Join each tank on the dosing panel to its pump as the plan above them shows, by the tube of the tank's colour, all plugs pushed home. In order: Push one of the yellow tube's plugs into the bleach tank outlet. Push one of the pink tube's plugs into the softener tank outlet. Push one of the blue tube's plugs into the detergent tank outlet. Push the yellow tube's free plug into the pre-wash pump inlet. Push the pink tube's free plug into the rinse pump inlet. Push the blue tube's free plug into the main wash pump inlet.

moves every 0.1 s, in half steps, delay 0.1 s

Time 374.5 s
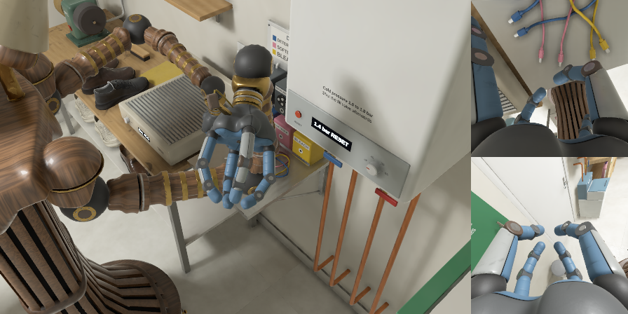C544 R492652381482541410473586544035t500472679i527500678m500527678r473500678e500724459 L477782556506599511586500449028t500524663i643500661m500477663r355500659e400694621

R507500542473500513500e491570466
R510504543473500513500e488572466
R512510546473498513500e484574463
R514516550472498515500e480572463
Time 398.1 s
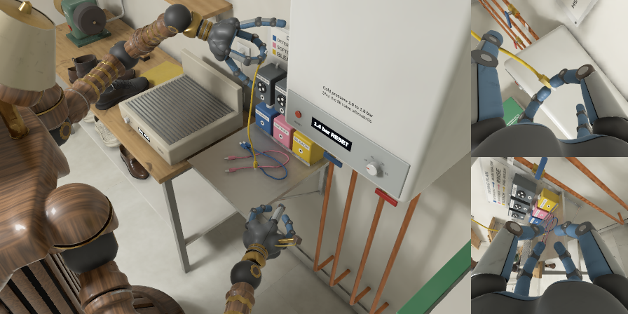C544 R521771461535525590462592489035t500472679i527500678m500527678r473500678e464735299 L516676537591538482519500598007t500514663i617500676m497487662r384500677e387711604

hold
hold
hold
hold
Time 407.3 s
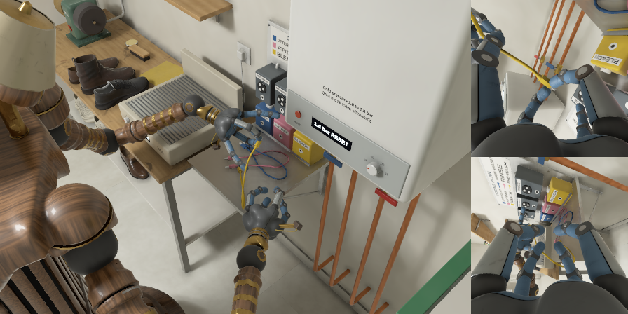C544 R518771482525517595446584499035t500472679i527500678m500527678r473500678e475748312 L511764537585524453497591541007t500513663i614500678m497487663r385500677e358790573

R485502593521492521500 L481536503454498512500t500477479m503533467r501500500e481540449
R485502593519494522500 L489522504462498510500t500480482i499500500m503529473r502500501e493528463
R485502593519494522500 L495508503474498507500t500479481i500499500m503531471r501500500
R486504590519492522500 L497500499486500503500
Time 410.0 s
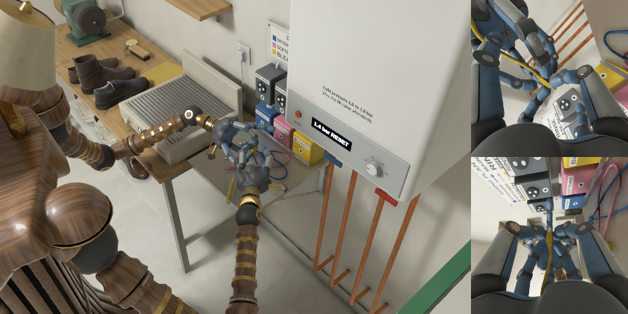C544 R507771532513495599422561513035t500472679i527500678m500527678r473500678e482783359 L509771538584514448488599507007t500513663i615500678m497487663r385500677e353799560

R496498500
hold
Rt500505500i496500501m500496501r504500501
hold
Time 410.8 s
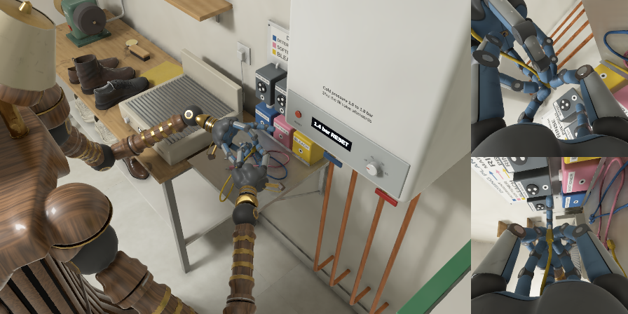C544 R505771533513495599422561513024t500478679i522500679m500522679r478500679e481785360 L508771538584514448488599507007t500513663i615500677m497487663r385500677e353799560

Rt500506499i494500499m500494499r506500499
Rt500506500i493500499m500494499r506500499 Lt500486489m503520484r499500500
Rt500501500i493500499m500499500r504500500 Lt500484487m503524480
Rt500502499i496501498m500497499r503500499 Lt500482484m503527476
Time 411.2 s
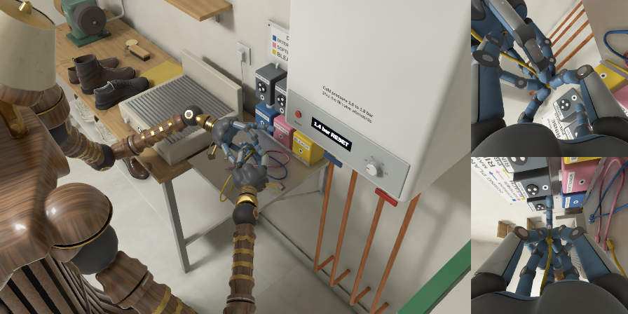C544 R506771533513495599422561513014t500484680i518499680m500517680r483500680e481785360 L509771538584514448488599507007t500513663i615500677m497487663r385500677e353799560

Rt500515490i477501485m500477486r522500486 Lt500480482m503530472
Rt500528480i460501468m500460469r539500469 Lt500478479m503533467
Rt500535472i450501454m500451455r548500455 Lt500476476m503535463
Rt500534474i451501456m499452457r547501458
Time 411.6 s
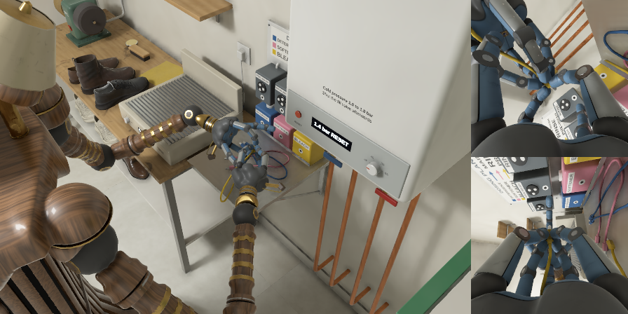C544 R506771533513495599422561513010t500486678i516499679m500515679r486499679e481785360 L508771538584514448488599507007t500513663i615500677m497487663r384500677e353799560

Rm499453458r546501459
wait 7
Lt500478479i503500498m503532467r497500499
Lt500490489i515500492m503517483r486500492
Lt500505497i522500487m503497496r483500490
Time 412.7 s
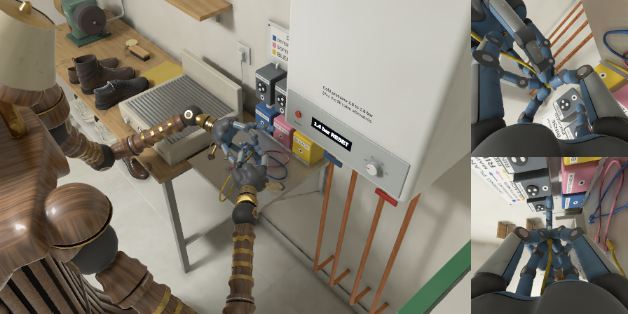C544 R506771533513495599422561514008t500487678i516499679m501515678r487499678e481785360 L508771538585514449488599508007t500513663i615500677m497487663r384500677e353799560

Lt500510500i527499483m503489500r479500487
Lt500511501i521499484m503488501r481500486
Rt500531477i454500459m498455461r543502463 Li517499485
Rt500526482i460500468m498461469r537502471 Lt500503501i512499489m500497501
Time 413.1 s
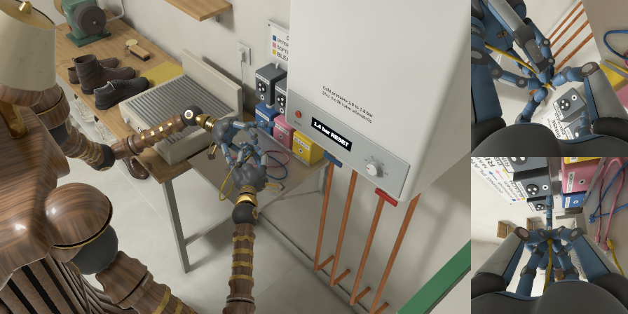C544 R505771533513495599422561513008t500487678i515500679m501515678r487499678e481785360 L509771538585514448488599507024t500522662i641501661m500479662r359500662e353799560

Rt500523485i463500472m497464473r534502475 Lt500499500r495500496
Lt500499500r495500496
Li501499499
Li499499501r497500497
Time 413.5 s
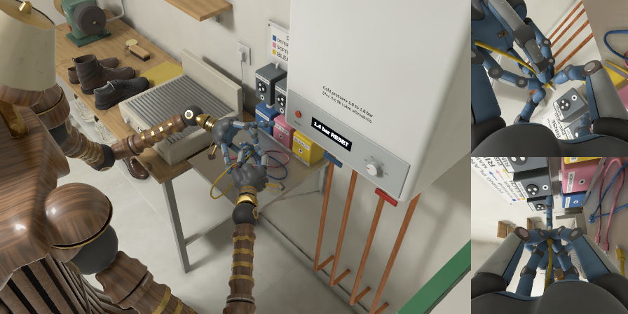C544 R505771533513495599422561513009t500486678i515500679m501515678r486500678e481785360 L509771538585514448488599507029t500524663i652500652m500476663r358500661e353799560

Li498499502
L494498501i497500503
L487496505i496501504
L482496508i496501504
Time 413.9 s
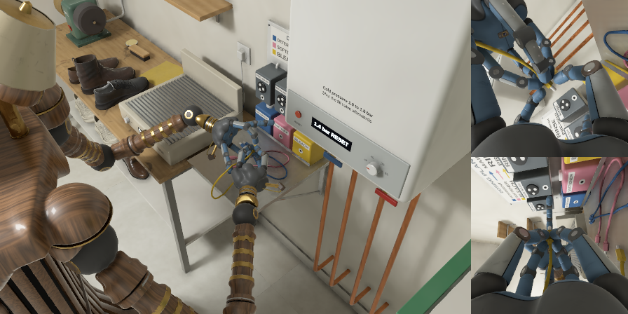C544 R505771533513495599422561513009t500486678i515500679m501515678r486500678e481785360 L508771538584514448488599507029t500524663i650499653m500476663r354500658e353800560

L481496511
R497498499497502495500 L480496509
R497498499489504488500 L482496508
R505504502481508478500 L482494510502502504500
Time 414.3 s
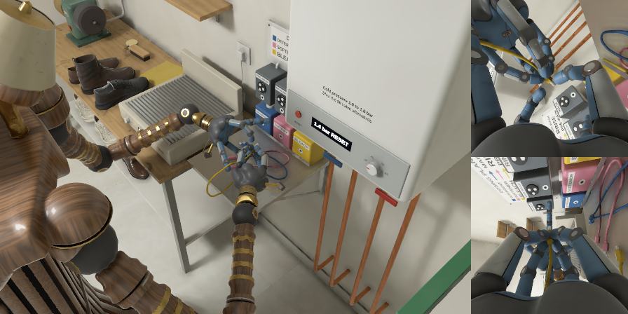C544 R505771533513495599423562513009t500486678i515500679m501515678r486500678e481785360 L504770540585514448488599507029t500524663i646500658m500476663r354500658e350800559

R522518506475512471500e520486516 L482494510507508512500
R535530515470512466500t501525483i461499469m497462470r536503472e528482526 L482494510513514520500i501499499
R543538520469512465500t501524484i463499471m497464472r534503474e533476535 L483492511520520528500
R546544521468514463500t501527481i459499466m497460468r538503470 L483492511525524532500
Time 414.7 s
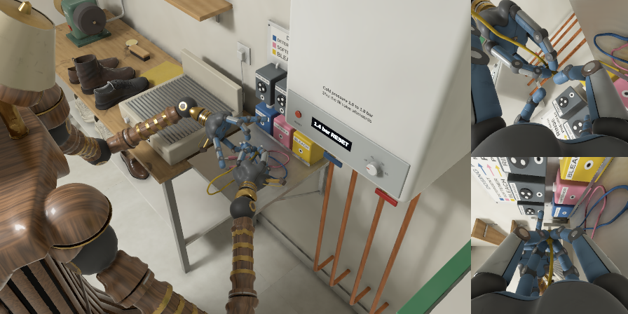C544 R510775535521510597438578506009t500486678i515500679m501515678r486500678e485782363 L501770542580523445481597513029t500524663i646500658m500476663r354500658e349794568

R547544520468514463500t501530478i455499461m497456463r542503465 L485494510527526533500
R547544520467514465500t501533474i452499455m497452457r545503459 L484492509528526530500
R547544520467514465500t501533475i452499456 L486492508530524529500
R547542522468514463500t501532475 L486496508532524528500
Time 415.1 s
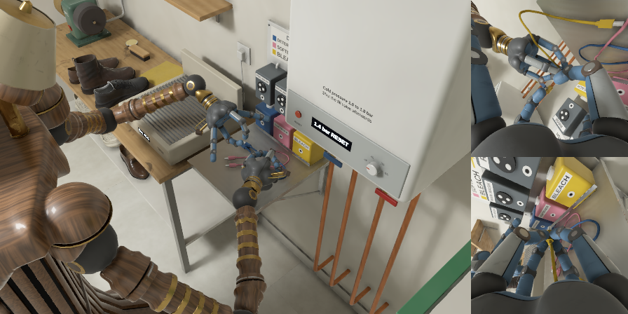C544 R521786540535525590461592490008t500487678i515500679m501515678r487500678e492776372 L497770545561552439463586536029t500524663i646500657m500476663r354500658e357771589

R546538525468514463500t501532475r545503460e522484568 L486496508533526527500
R543532529471514468500 L486498508534524525500
R541526530479510475500 L487498505536524524500
R538520527487506484500 L487500505537524521500
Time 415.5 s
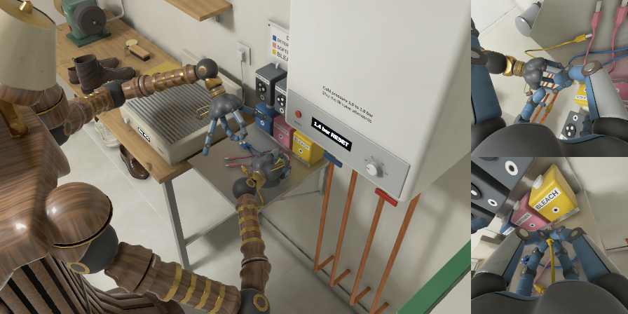C544 R532795545551533579485594470008t500487677i515500679m501515678r487500678e497772385 L493770548537576446457565563029t500524663i646500657m500476663r354500658e369749600

R533516523 L487500505537524521500
R522510515 L487502505538524520500
L487504505539524517500
R501498497t501530478i454499459m496455460r543503463 L487506505540524515500
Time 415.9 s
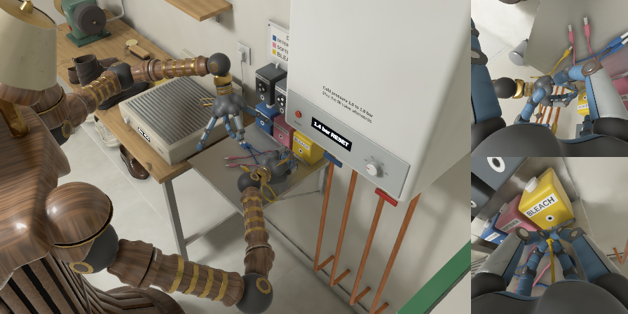C544 R540799551555535576490593465008t500487677i515500679m501515678r487500678e499769393 L490772551516592465463538585029t500524663i646500657m500476663r354500658e381730603

Rt501525483i460498468m496460469r537504472 L489506504541524512500
Rt501523485i463498471m496464472r533504475 L489508504536522512500
Rt501523485 L487508505528516510500e535470490
Rt501523485r534504475 L489506506518510504500
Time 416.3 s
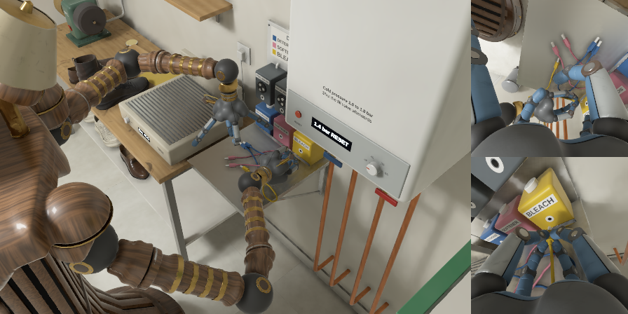C544 R540799551555534576490593465009t500486678i515500679m501515678r486500678e499769393 L487774553502600491477509597029t500524663i646500657m500476663r354500658e391717602

hold
hold
hold
hold
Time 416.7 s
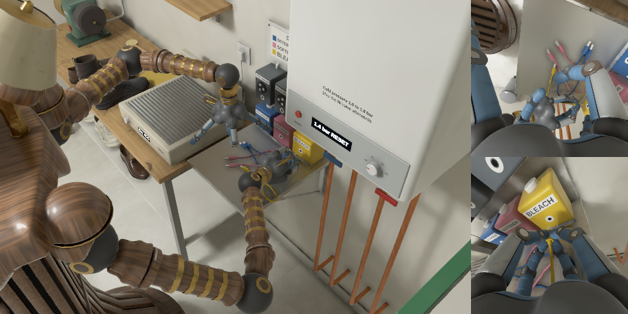C544 R540799551555534576490593465009t500486678i515500679m501515678r486500678e499769393 L485775555500600499481501598029t500524663i646500657m500476663r354500658e392715601

hold
hold
L499500494
hold
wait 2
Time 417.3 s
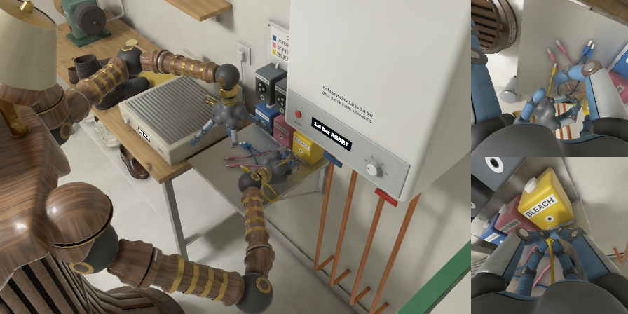C544 R540799551555534576490593465009t500486678i515500679m501515678r486500678e499769393 L486775554500600499481501598029t500524663i646500657m500476663r354500658e393715601

R506498503500502500500t501525483i461498469m495462470r536505473
R513498511500504500500
R516496516498506501500
R515496515
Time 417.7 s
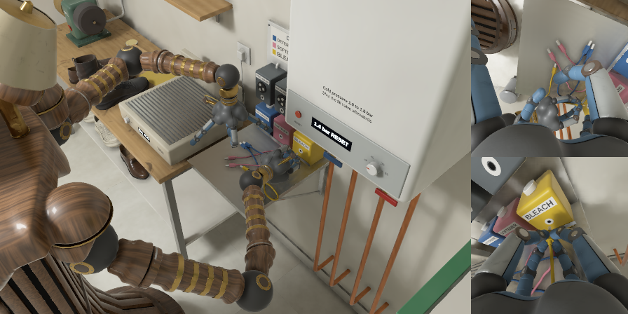C544 R542799553557535575489593465009t500486678i515500679m500515678r486500678e500769395 L486775554500600499481501598029t500524663i646500657m500476663r354500658e393715601

R516498512500502500500
R515498510
R514496508
R514496508
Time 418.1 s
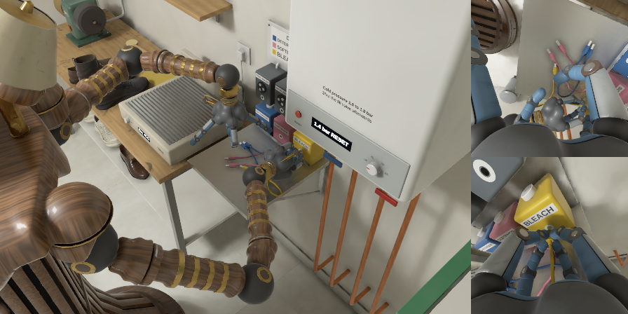C544 R546799556558535574488593465009t500486678i515500679m500515678r486500678e500767399 L486775554500600499481501598029t500524663i646500657m500476663r354500658e393715601

R517498511t501526481i458498465m495459466r538505469 L499498498
R521498513500502500500t501529479i454497460m496455461r543504464
R521498513t501532475i451497454m496451455r546504458
R527498515t500534472i450499453m500449453r549499454
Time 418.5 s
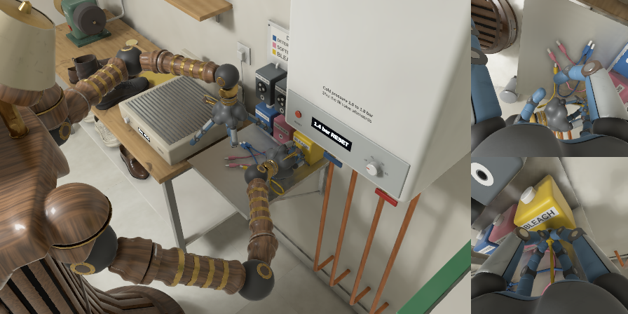C544 R547799557558536573488593464008t500488677i515501678m500516678r486501678e501766401 L485775554500600499481501598029t500524663i646500657m500476663r354500658e393715601

R527498515
hold
hold
hold
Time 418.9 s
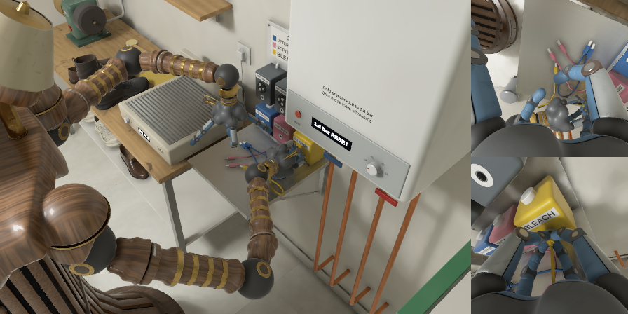C544 R548799557558536573488593464007t500489676i514503678m501516679r487501677e501765402 L485775554500600499481501598029t500524663i646500657m500476663r354500658e393715601

R528500517
R531500519
hold
Rt500530476i451496455
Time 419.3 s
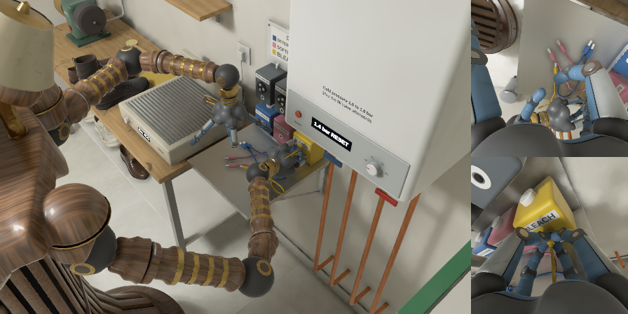C544 R549799559558536573488593464007t500490675i514505677m501517679r487500677e501765404 L485775554500600499481501598029t500524663i646500657m500476663r354500658e393715601

hold
hold
R517498506t500516489i472497481m500469480r528500481 L500500500500506500500t500506500m500494500
R510498501t500500499i499500500m500499500r501500500 L500500500500512500500t500507500m500493500
R506498499t500499500i501500500m500501500r499500500 L500500500501518502500t500506500
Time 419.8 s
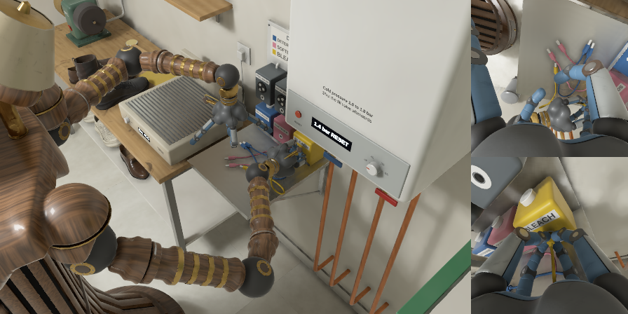C544 R549799558558536573488593465008t500490675i514505677m501518680r486500678e501765403 L485775554500600499484501599034t500527663i646500657m500473663r354500658e393715601

R503498496t500499500i501500500 L499498498501524502500
Rt500498500i501499499m500501499r499500499 L498496496500526500500
R497498495t500498500i502499500m500501499r499500499 L498496496500526500500
R485490481t500488502i510497501m500508499r490501500 L498496496500526500500
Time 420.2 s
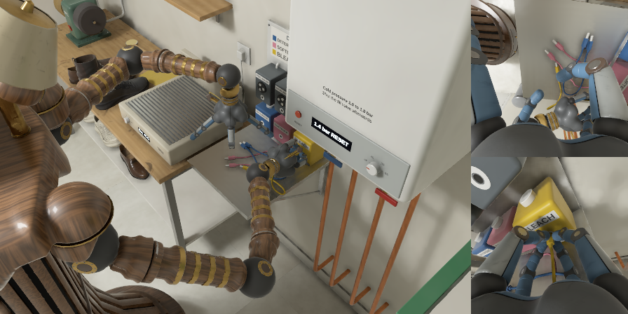C544 R549799558558536573488593465013t500487675i516505677m501520680r483500678e501766403 L486775554499600499502501600043t500531663i646500657m500469663r354500658e393714601

R474482464t500483503i512496501m499509499r487501500 L498498496502526499500
R465470453t500488503i509496501e497508458 L498498496502526499500
R459462447m499503500r495500501 L498498496501526502500
R454452436t500500501r500499501 L499498498501526502500
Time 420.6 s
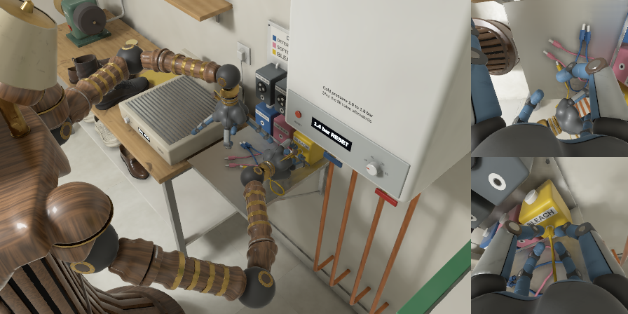C544 R543794551558535573488593465037t500472678i527501678m500528679r471501678e501767396 L486775554499600500523500597043t500531663i646500657m500469663r354500658e393713601

R451446424m500499500 L499498498500526500500
R459448413506496506500 L499498498500526500500
R470452405512494514500 L499498498500526500500
R483460398520490519500 L500498496500526500500
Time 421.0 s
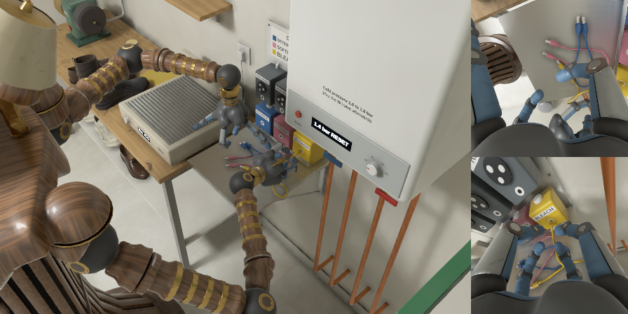C544 R534783534556535575486593467036t500472679i527500678m500528679r472500679e501766380 L485775554499600500542501591043t500531663i646500657m500469663r354500658e394713601

R492468399525486525500 L498498496503526501500
R499478416525484529500e468490388 L499498498503526501500e507504496
R501484440525484529500e474486416 L499498498500526500500
R500492470521488522500e486486450 L498500501500524500500
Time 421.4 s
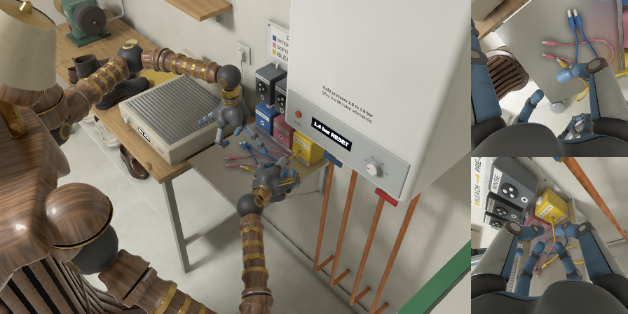C544 R532777515543530585471594482036t500472679i527500679m500528679r472500679e494765353 L486775554498600501560500580043t500531663i646500657m500469663r354500658e394712601

R501496490516492516500e496488477 L498498501500524500500
Re502494495 L497498499500526500500
R499500498502498504500 L497498499500526500500
L497498499503526501500
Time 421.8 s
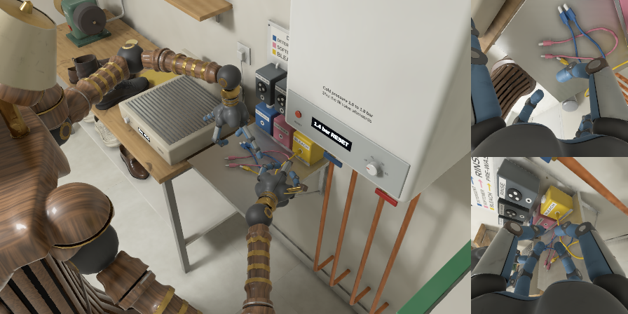C544 R532777513535525590462592489036t500472679i527500679m500528679r472500679e492764346 L486775554498600501574500567043t500531663i646500657m500469663r354500658e394712601

L499498498503526501500
R497498499 L499498498500526500500
L497500499500526500500
L497500499500526500500
